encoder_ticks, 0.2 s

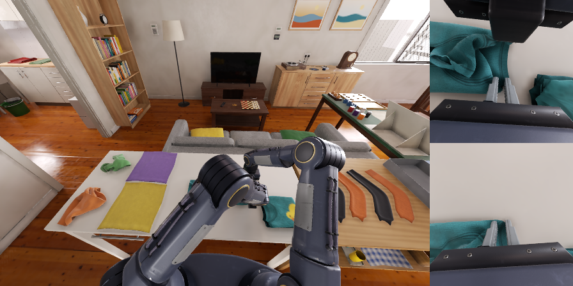R joints -2 55 3 87 -33 44 29, 531 -152 866, 0 1 -100, 0 -100 -1, 17. L joints -56 70 -12 90 -40 28 85, 433 -151 868, 37 1 -93, 1 -100 0, 12. Torso joints 575. Base. Camera 56 3 1596, 75 4 -66, 5 -100 0
2025,2674,2085,3035,1671,2553,2380,17,1407,2840,1908,3074,1587,2370,3020,12,575,0,0,2048

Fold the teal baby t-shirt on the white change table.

2023,2679,2085,3034,1671,2550,2383,9,1407,2842,1905,3078,1586,2365,3022,6,575,0,0,2048
